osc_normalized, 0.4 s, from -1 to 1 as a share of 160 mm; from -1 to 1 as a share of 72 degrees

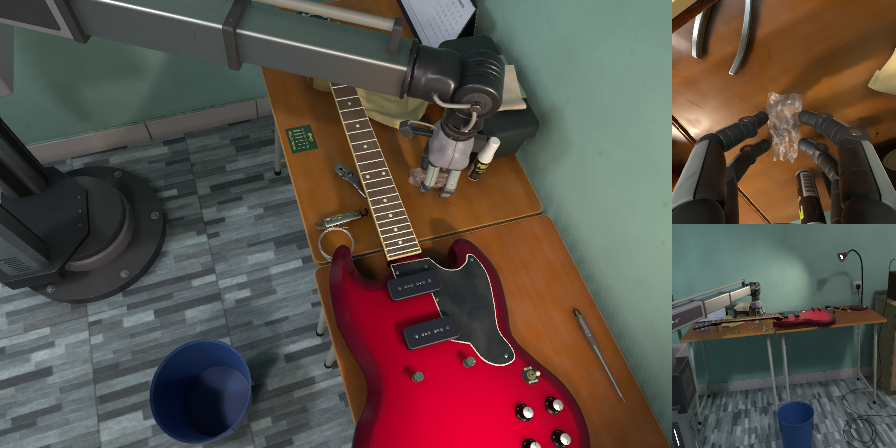R 860 -439 735, 0 0 -100, 42 91 0, 32, tips 18 -24 147, 18 24 147, -18 24 147, -18 -24 146. Camera 502 -832 1479, 18 41 -89, 96 -27 7

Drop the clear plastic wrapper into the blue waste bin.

[0.000, 0.000, 0.000, 0.000, 0.000, 0.000, 0.73, 0.000, 0.032, 0.000, 0.000, -0.033, 0.000, 0.000, -0.032, 0.000, 0.000, 0.025, 0.000]
